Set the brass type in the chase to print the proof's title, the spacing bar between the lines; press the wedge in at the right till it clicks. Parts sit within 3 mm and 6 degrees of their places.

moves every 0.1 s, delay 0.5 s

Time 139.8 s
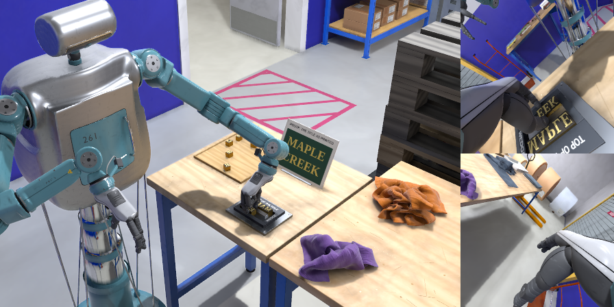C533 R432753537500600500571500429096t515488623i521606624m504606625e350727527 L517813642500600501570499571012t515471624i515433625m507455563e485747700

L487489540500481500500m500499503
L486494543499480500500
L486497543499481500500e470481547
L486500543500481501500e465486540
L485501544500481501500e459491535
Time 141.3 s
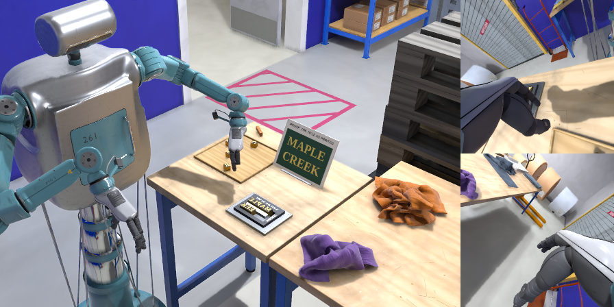C533 R432753537500600500571500429096t515488623i521606624m504606625e350727527 L501799692500600500493500600020t515477624i515429625m507457574e439734748

L498510507e493504496
hold
L500500499500500500500
hold
hold
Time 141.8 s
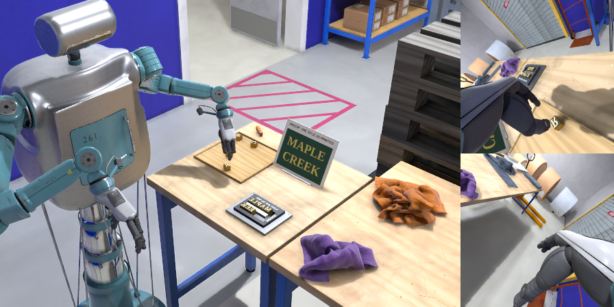C533 R432753537500600500571500429096t515488623i521606624m504606625e350727527 L495804711500600500460500592020t515477624i515429625m507457574e419742742

hold
L501511499
L501521499
L501521499
L500515500t500498500i500502500
L499509500t500499500i500501500
L500505500t500495499i500505499m500500499
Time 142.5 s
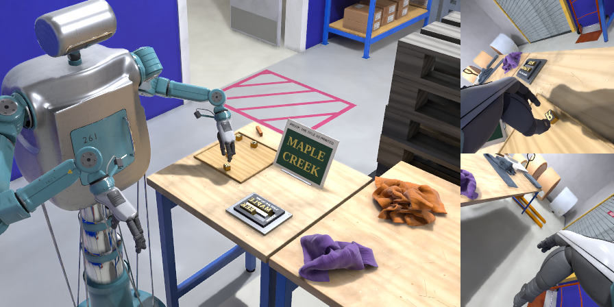C533 R432753537500600500571500429096t515488623i521606624m504606625e350727527 L495806712500600500457500591020t515477624i515429625m507457574e419743741

Lt500498500i500503500m500500501
Lt500497500m499500500
Lt500501501i500499501m499500501
Lt500497501i500503501
Lt500497500i500504500
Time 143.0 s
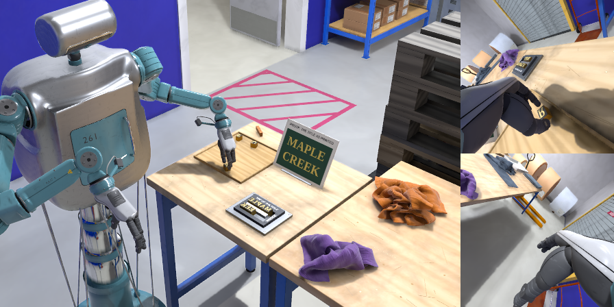C533 R432753537500600500571500429096t515488623i521606624m504606625e350727527 L495814711500600500458500591018t515476624i515430625m507457574e420746739

Lt500495500i500506500
Lt500495500i500506500
Lt500499500i500502500
Lt500495498i500505498m500500499
Lt500491497i501509496m501500497
Lt501488496i502512496
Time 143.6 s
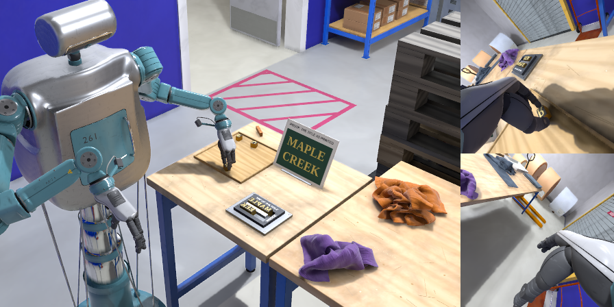C533 R432753537500600500571500429096t515488623i521606624m504606625e350727527 L495815711500600500458500591011t515472624i516434626m506457574e420746739

L500493500500501500500i502511497m500500497
L500480500m500500497
L502470494500505500500t501489497m500500497
L505467484500512500500m500500497
L509472473500517500500
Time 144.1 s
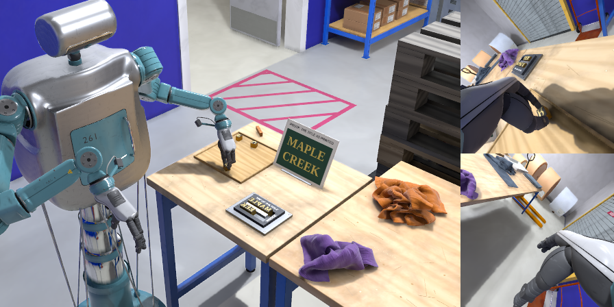C533 R432753537500600500571500429096t515488623i521606624m504606625e350727527 L495815711500600500458500591009t515471624i515437625m507457572e420746739

L513482463500519501500m500500497
L515491457500519501500
L516496456500518500500
L515498456499518500500m500500497
L515499456499519500500
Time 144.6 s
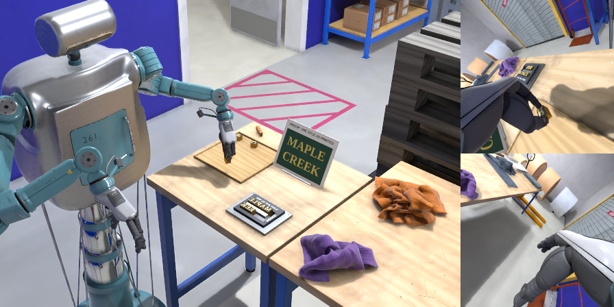C533 R432753537500600500571500429096t515488623i521606624m504606625e350727527 L497802705501600501472500596009t515470624i516436625m507457568e425742743

L516500456500519500500
L516500455500519500500m500499499
L516500455499518500500
L515499456499518500500
L515499456500518500500
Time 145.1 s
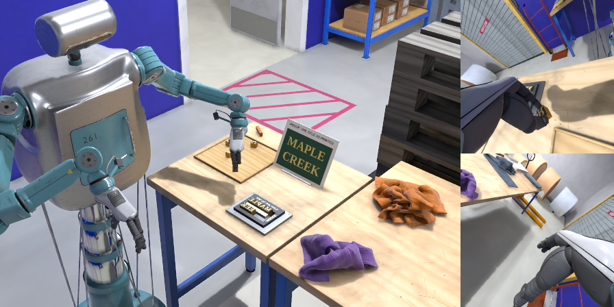C533 R432753537500600500571500429096t515488623i521606624m504606625e350727527 L505799682500600500506500600009t515470624i516436625m507457564e448743740

L515500456500519500500
L516501456499519500500
L516502455499518500500
L513507460500517499500
L510515471500516499500
